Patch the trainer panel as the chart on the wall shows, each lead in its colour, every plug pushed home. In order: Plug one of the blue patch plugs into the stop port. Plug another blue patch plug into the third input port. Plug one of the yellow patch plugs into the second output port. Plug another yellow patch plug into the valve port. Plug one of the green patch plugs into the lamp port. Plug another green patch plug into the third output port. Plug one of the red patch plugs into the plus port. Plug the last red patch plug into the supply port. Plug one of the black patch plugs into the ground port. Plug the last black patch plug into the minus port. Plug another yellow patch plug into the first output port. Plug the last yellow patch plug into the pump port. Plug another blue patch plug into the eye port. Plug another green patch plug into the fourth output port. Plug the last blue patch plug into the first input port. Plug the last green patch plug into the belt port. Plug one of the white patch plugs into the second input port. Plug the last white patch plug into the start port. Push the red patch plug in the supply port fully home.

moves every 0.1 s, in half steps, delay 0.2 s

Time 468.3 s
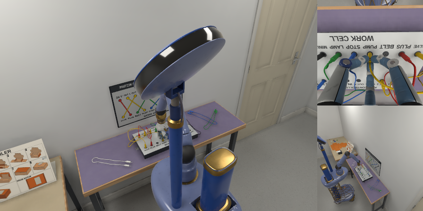C535 R490769531501600500400501509007t500487646i510506645m491505645e508641487

R500480500t500499500
R500468500
R500454500
R500442500
R500436500
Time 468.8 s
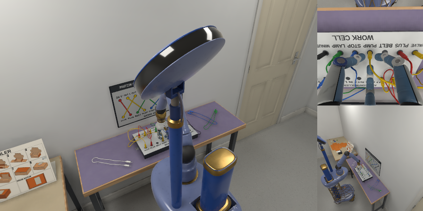C535 R490765531501600500400501509027t500478647i519511647m481511647e509639485

R500434500
R500442500
R500454500
R500474500
R500490500
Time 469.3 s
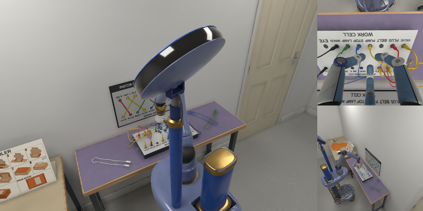C535 R490749531500600500400500509027t500479647i519511647m481511647e511632475

hold
hold
hold
B499498500
B498494500
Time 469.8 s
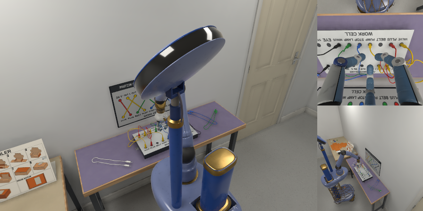C535 R490746531501600500400501509027t500479647i519511647m481511647e512631473

B497489500
B495485500
B493480500
B492476500
B491472501
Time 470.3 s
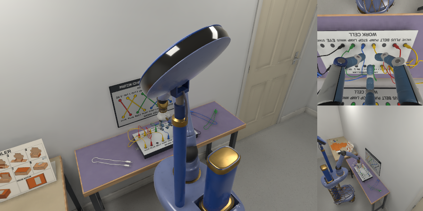C535 R495746533501600500400501509027t500479647i519511647m481511647e516631474

B490468501
B489464500
B487461500
B486459500
B486456500
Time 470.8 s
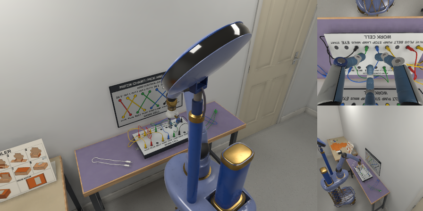C535 R512746538501600500400501509027t500479647i519511647m481511647e531631479

B485453501
B484451501
B483449500
B483449500
B483448501
